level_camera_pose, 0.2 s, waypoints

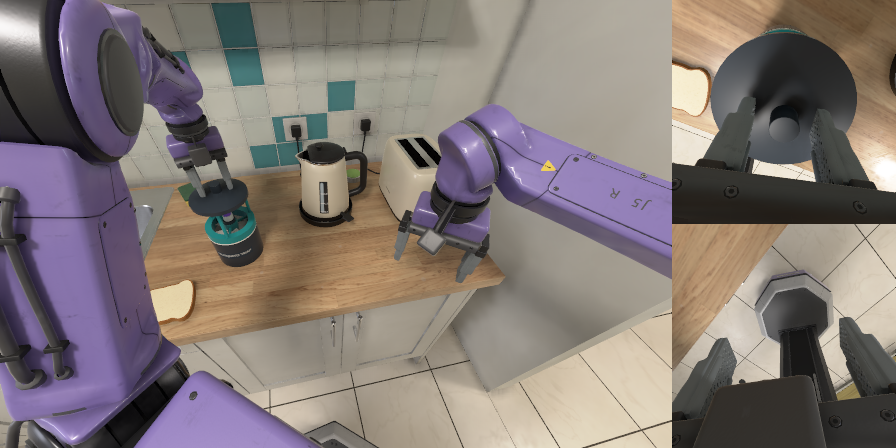R 161 349 256, 0 100 0, 90 0 -44, 94. L -276 341 461, 0 100 1, 88 -1 47, 50. Base. Camera 1482, 0 71 70, 100 0 0
R540587314500600500590500456094 L431585365500600501588499547050 B500500500

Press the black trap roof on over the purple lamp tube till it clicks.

L431585365501600500588499547050
